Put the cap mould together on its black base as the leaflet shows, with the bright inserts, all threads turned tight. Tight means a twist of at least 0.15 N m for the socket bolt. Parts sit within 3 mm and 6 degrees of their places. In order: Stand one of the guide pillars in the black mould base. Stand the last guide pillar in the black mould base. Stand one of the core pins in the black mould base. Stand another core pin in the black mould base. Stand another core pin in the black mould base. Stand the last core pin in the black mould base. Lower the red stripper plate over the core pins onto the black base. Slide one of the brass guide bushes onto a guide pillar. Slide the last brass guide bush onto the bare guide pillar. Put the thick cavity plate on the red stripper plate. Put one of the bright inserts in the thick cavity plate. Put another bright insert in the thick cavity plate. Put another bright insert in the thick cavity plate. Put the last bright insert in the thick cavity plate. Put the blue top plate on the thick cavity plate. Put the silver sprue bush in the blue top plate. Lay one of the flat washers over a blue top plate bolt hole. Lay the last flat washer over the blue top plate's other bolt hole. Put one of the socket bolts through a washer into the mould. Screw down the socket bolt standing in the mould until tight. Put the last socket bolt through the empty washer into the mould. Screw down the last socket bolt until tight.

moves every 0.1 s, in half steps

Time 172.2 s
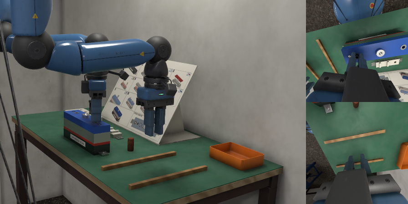C511 R503575516500600500581500559023e430516483 L458576548500600500487500599011e381515568

hold
hold
L501498498498492499500
L500498500498452499500
L500500500500406500500
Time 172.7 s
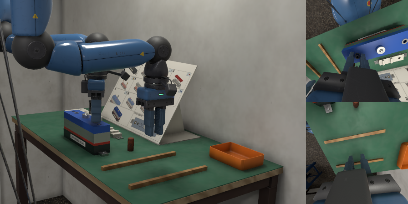C511 R503575516500600500581500559023e430516483 L458576548500600500482500598021e380515568

L498500499500386500500
L498500499500384500500
L500500500500384500500
L500500500500384500500
L500500500500384500500
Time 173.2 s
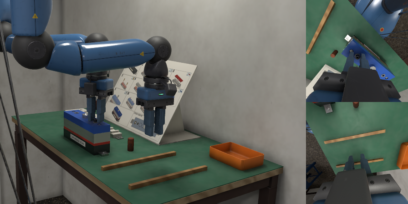C511 R503575516500600500581500559023e429516483 L458576548500600500404500530021e380515568

L500500500500384500500
L500500500500384500500
L500498500500382500500
L500498500500382500500
L500500500500384500500
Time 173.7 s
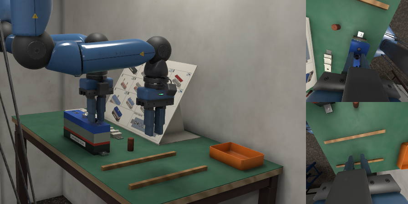C511 R503575516500600500581500559023e430516483 L458576548500600500431500428021e380515568

L500500500500384500500
L500500500500384500500
L500500500498384499500
L500500500498384499500
L498498499500384500500
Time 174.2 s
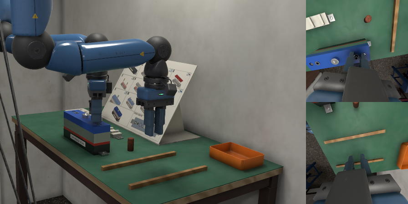C511 R503575516500600500581500559023e430516483 L458576548501600500532500405021e380515568

L498498499500382500500
L500500500500384500500
L499500502500384500500
L500500500500384500500
L500500500500384500500
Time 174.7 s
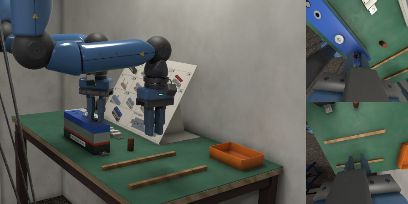C511 R503575516500600500581500559023e430516483 L458576548500600501599500486021e380515568

L500500500500382500500
L500498500500382500500
L500498500500384500500
L500500500500392500478
L500500500500432500500
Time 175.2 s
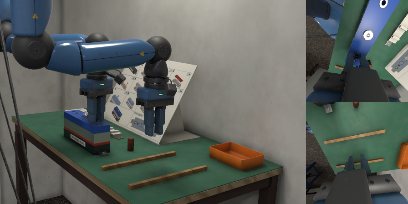C511 R503575516500600500581500559023e430516483 L458576548499600500559500581021e381515568

hold
hold
L500500500501500498500
hold
hold
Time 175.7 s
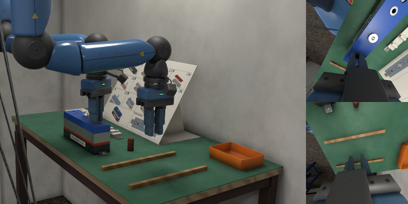C511 R503575516500600500581500559023e430516483 L458576548500600500550500587012e380515568

L500500500500550500500
L500500500500598500500
L500500500500614500500
L502500501500616500500
L502500501500618500500
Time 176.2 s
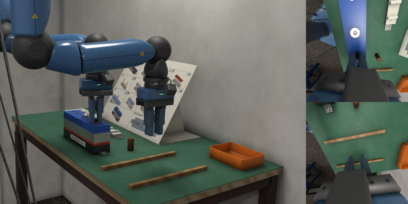C511 R503575516500600500581500559023e430516483 L458576548500600500597500525012e380515568

L502500501500616500500
L504500501500616500500
L504500501500616500500
L504500501500616500500
L504500499501618498500
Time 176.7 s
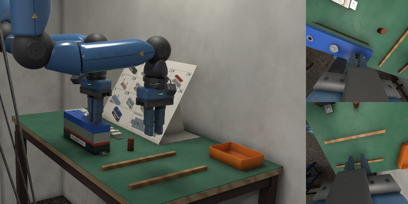C511 R503575516500600500581500559023e429516483 L457576548500600500566500425012e380515568

L504500499501618498500
L506500500500616500500
L507500498500616500500
L507500498499616497500
L505500498499616497500
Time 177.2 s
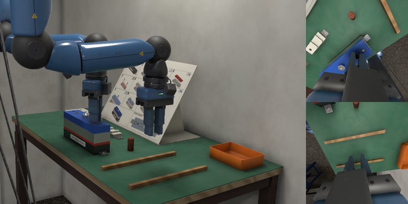C511 R503575516500600500581500559023e429516483 L457576549500600500463500407012e380515568

L505500498498616499500
L506500496498618499500
L506500496499618497500
L504500495499616497500
L504500495498616499500
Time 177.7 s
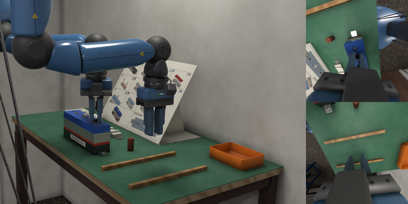C511 R503575516500600500581500559023e430516483 L457576549500600500400500491012e380515568

L504500495500618500500
L504500495498618499500
L501500496498616499500
L501500496498616499500
L501500496498618499500
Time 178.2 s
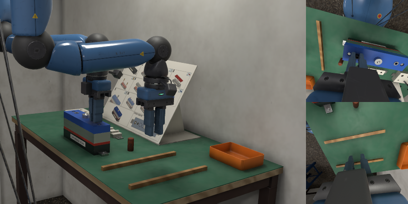C511 R503575516500600500581500559023e430516483 L458576549499600500447499585012e381515568

L501500496498608499510
L501500496498566499509
L501500498498524499500
hold
hold
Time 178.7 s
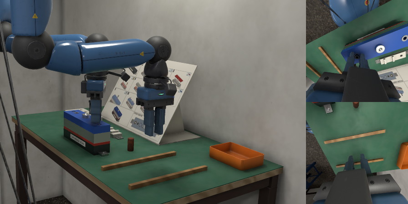C511 R503575516500600500581500559023e430516483 L458577548500600500497500600021e381515568

hold
L500498500500492500500
L500498500500452500500
L500500500500408500500
L500500500500386500500
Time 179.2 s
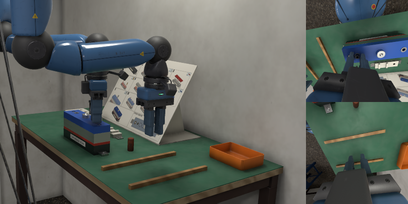C511 R503575516500600500581500559023e430516483 L458576548500600500462500593021e381515568

L498500499500384500500
L499500497500384500500
L500500500500384500500
L500500500500382500500
L500500500500382500500
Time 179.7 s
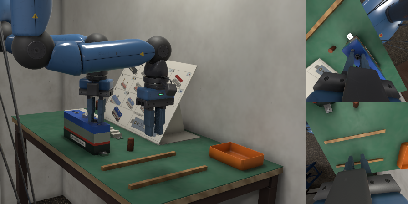C511 R503575516500600500581500559023e430516483 L458577548500600500400500508021e380515568

L500500500500384500500
L500498500500384500500
L500498500500384500500
L500500500500384500500
L500500500500384500500
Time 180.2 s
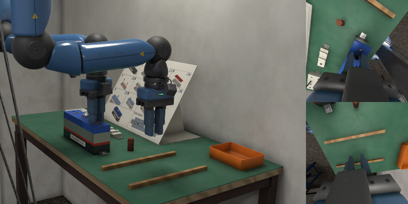C511 R503575516500600500581500559023e430516483 L458576548501600500448501415021e380515568

L500500500500384500500
L500500500498382499500
L500500500498382499500
L497498501500384500500
L498498499500384500500
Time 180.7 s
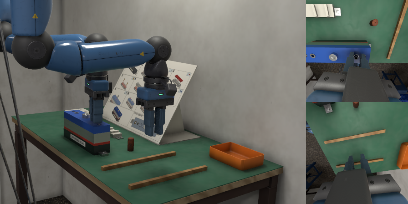C511 R503575516500600500581500559023e430516483 L458576548501600500553500415021e380515568

L500500500500384500500
L500500500500384500500
L500500500500382500500
L500500500500382500500
L500500500500384500500
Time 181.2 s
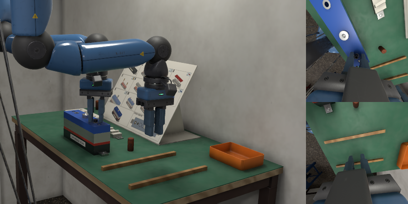C511 R503575516500600500581500559023e430516483 L458577548500600501600500509021e381515568

L500498500500384500500
L500498500501384498500
L500500500501392498479
L500500500500432500500
L500500500500476500500
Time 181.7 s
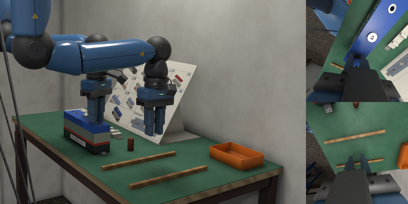C511 R503575516500600500581500559023e430516483 L458576548499600501551500586021e381515568

hold
hold
hold
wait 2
L500500500500548500500
L500500500500598500500
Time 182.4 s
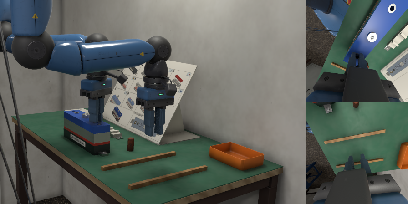C511 R503575516500600500581500559023e430516483 L458576548500600501562500579011e381515568

L500500500500616500500
L502500501500616500500
L502500501500616500500
L504500501500616500500
L504500501500616500500
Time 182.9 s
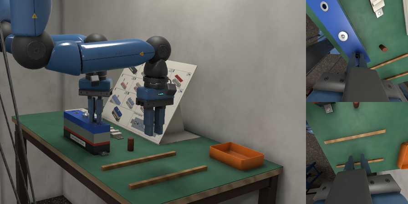C511 R503575516500600500581500559023e429516483 L457577548500600501598500481011e380515568

L504500501500616500500
L506500502500616500500
L506500500500616500500
L506500500501616498500
L506500500499618497500
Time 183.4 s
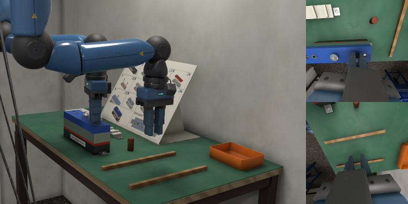C511 R503575516500600500581500559023e429516483 L457577548500600501528501404011e380515568

L507500498498618499500
L507500498499616497500
L508500496499616497500
L508500496499616497500
L508500496499618497500
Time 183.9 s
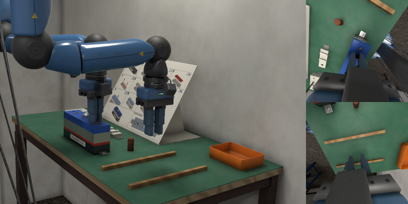C511 R503575516500600500581500559023e430516483 L457577549500600500427500432011e380515568

L506500496498618499500
L506500496498616499500
L505500493498616499500
L505500493498616499500
L504500495498618499500
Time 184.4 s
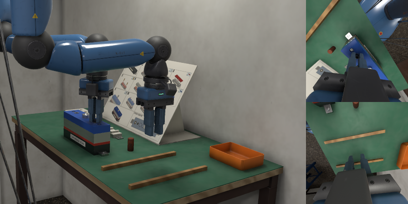C511 R503575516500600500581500559023e430516483 L458577549499600500406499534011e381515568

L502500494498618499500
L502500494498616499500
L502500494498616499500
L501500496498610499510
L501500496498568499500
